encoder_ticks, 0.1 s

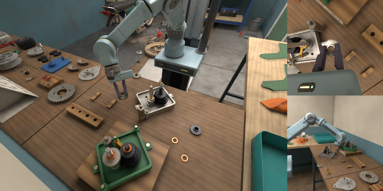R joints -9 48 -35 84 51 72 54, 703 -28 126, 36 45 -82, 78 -62 0, 22. Torso joints 523. Base. Camera 1006 273 538, -60 -35 -72, -48 88 -3
1941,2591,1644,3008,2630,2872,2658,22,523,0,0,2048

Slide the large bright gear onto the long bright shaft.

1888,2525,1628,3068,2611,2857,2688,0,523,0,0,2048
